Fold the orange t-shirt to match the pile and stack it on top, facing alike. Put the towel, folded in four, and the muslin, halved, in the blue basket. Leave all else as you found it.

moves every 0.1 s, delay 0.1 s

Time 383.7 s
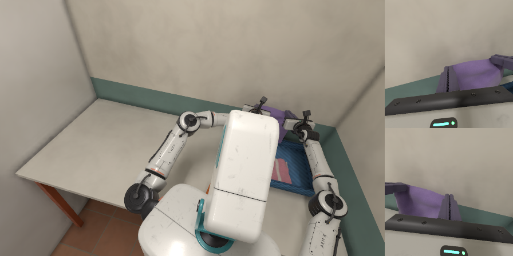C543 R644657457509526596600500490002e623644319 L606657467538534586592500460002e508626388

hold
hold
R500501500 L500501500
R500504500 L500503500
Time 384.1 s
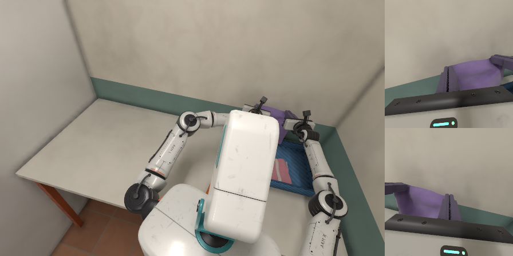C543 R644657457509526596600500490002e623644319 L606657467538534586592500460002e508626388

R501507500 L500507500
R501509500 L500510499
R500511500 L499512500
R500512499 L499512500
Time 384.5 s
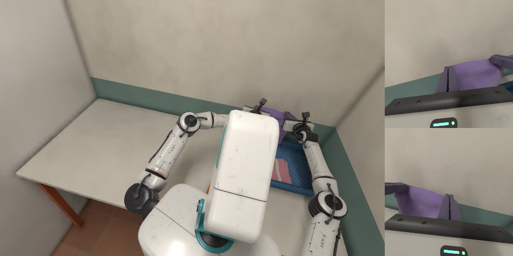C543 R644660457509526596600500490002e623646319 L606660467538534586592500460002e508628388

R500512499 L500512499
R500511497 L499511497
R499510495 L498509494499500501500
R498509492498500501500 L497509491498500501500
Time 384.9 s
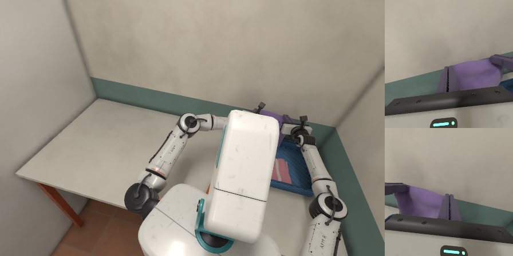C543 R644665456510526596600500490002e626647317 L605665466538534586592500460002e508630389

R497509489497500501500 L496509488497500502500e497495500
R497510488497500500500 L495510486497500502500e497495500
R497511487497500500500 L496511486496500502500e497497500
R497513488496500501500 L496513488496499502500
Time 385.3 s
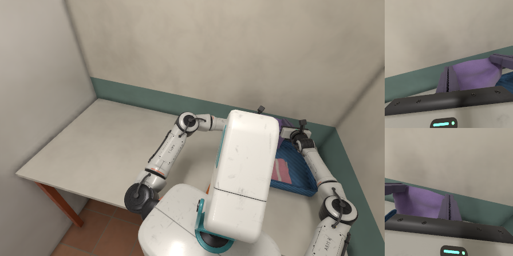C543 R643669452509529595600500490002e630643312 L604669460537539584591500459002e506628389

R497513488496500501500 L496512489496499502500
R498513488496500500500 L497513488496500502500
R497514488496500500500 L497514488496500502500
R497514488496500501500 L496515488496500502500
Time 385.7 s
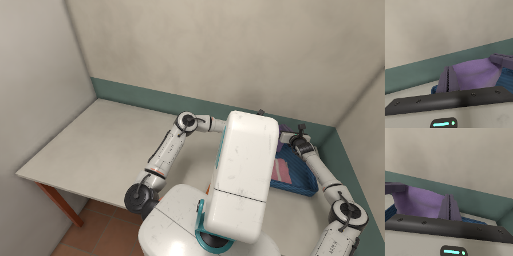C543 R642675447509535593600500491002e634642309 L603675455536545582592500460002e506629389

R497514489496500501500 L496515489495500503500
R497515488496500500500e505496493 L496515489495500503500
R497515488495500500500e504495494 L496515488495499502500
R498514488495500501500 L496515488495499502500
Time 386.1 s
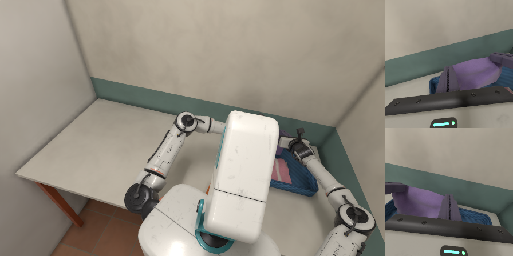C543 R640682441509540591600500491002e636641306 L601682450534552578592500460002e505629390

R498516488495501501500 L497515489495499503500
R498517490495501500500 L497515491495499503500
R499516494495500500500 L498515494495499502500
R499517497495500501500 L498517497495499502500
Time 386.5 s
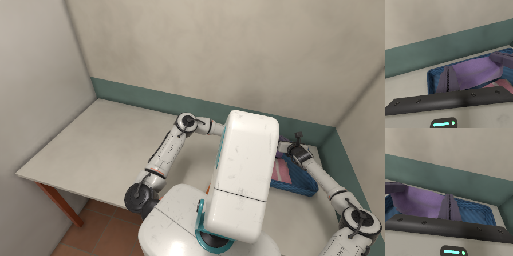C543 R639687437509546588599500490002e638641304 L601687445532558575592500461002e506630390

R500518499496500500500 L499517499495499503500
R501518500496500500500 L500518500495500503500
R501517500496500500500 L501518502495500502500
R501518501496500500500 L500518503496500502500
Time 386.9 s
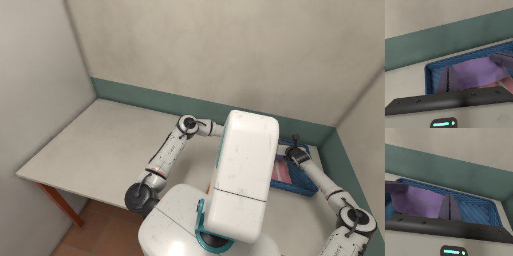C543 R639696437508552585600500491002e636644306 L600696445529566570592500461002e508635390

R501518502496500500500 L500517503496500502500
R501518503496500501500 L501518505496500502500
R502518505496501501500 L502518507496499502500
R503518507497501500500 L502519509496499502500
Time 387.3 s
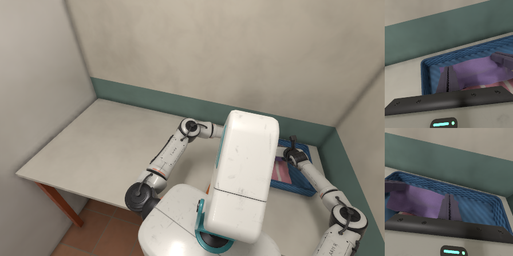C543 R639704438507558581600501491002e633649310 L601704446527571565592500462002e511640390

R503517508497500500500 L502517510496499502500
R503514508497500500500 L502514510497499502500
R503510506 L502511508498500501500
R502506503
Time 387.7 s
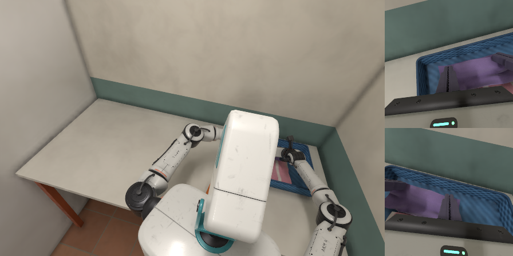C543 R640710441507561579600501491002e629654314 L602710450524575562593500463002e514644389

hold
hold
L499500501
hold
R502501501 L501501503500499501500
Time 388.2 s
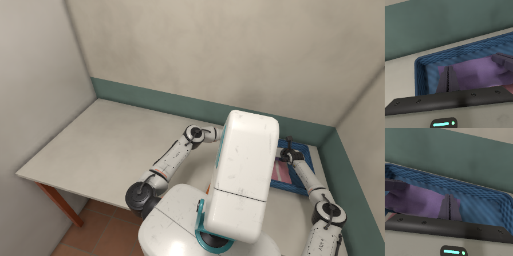C543 R640712441507561579600500490002e628655315 L602712451525575561593500463002e514645389

R503502503 L503503506
R505503506 L504504508
R506503507 L505504509
R505504507501500499500 L505505509501499500500
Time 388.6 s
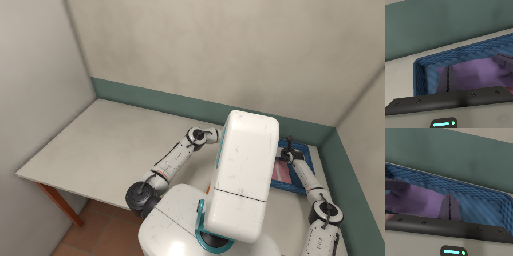C543 R641713443507561579600501491002e625658318 L603713453524576561593500463002e518648386

R506504507 L505505509
R505504505 L504504507500499500500
R503503504 L502503505500499500500
L501501503
